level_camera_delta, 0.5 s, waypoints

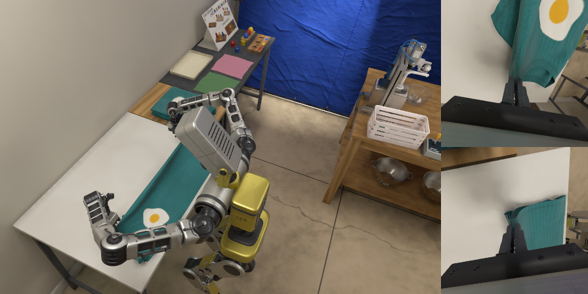R -155 1293 1259, 21 97 -10, 89 -23 -40, 4. L -407 1293 701, 22 97 -9, 89 -24 -40, 4. Base. Camera 1385, 3 73 68, 100 -4 0

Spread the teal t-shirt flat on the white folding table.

R467529514501500499501 L467529515499500499496 B500500500
